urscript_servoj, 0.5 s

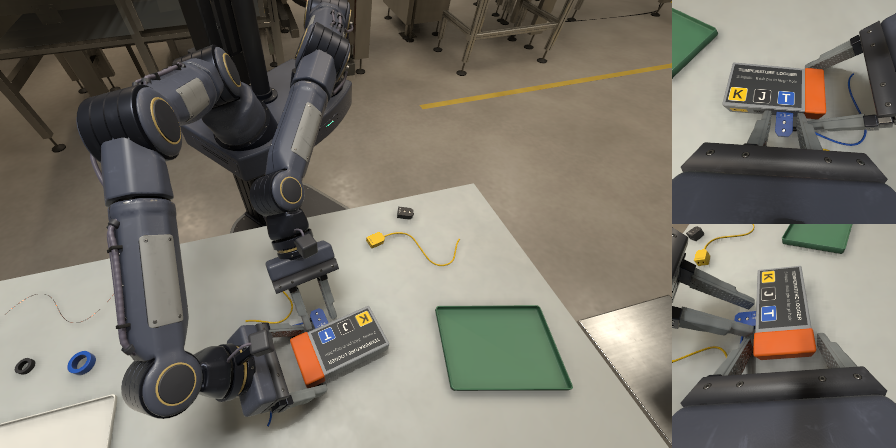R joints 41 58 -5 48 35 78 61, 563 -470 20, 33 64 -69, 89 -45 0, 94. L joints -52 97 15 28 113 -44 58, 535 -404 33, 62 -31 -72, -46 -89 0, 36. Torso joints 475. Camera 705 -552 575, -40 47 -79, 78 63 -2
servoj([0.7209, 1.0126, -0.0861, 0.8363, 0.6031, 1.3573, 1.0591]) # right
rq_move(37) # right
servoj([-0.9044, 1.6860, 0.2682, 0.4918, 1.9797, -0.7607, 1.0198]) # left
rq_move(172) # left
set_torso([0.475])

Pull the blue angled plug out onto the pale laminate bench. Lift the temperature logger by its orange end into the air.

servoj([0.7216, 1.0158, -0.0860, 0.8322, 0.6029, 1.3589, 1.0600]) # right
rq_move(130) # right
servoj([-0.9051, 1.6817, 0.2598, 0.5054, 1.9723, -0.7496, 1.0373]) # left
rq_move(255) # left
